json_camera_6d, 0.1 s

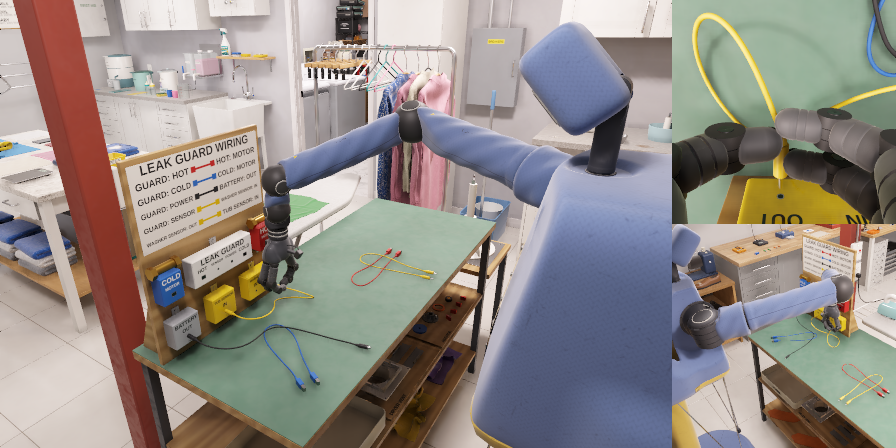R -173 198 1465, -1 91 42, -59 33 -74, 0, tips 0 -13 159, 15 3 160, -15 11 161. Base. Camera 843, -2 -91 -40
{"arm": {"position": [-0.173, 0.198, 1.465], "rotation": [0.810, 0.255, -0.528, -0.586, 0.335, -0.738], "gripper": 0.000, "thumb": [0.000, -0.013, 0.159], "index": [0.015, 0.003, 0.160], "middle": [-0.015, 0.011, 0.161]}, "base": [0.000, 0.000, 0.000]}

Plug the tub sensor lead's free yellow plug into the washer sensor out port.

{"arm": {"position": [-0.178, 0.196, 1.468], "rotation": [0.818, 0.253, -0.517, -0.575, 0.342, -0.743], "gripper": 0.000, "thumb": [0.000, 0.007, 0.145], "index": [0.015, -0.012, 0.149], "middle": [-0.015, -0.006, 0.151]}, "base": [0.000, 0.000, 0.000]}
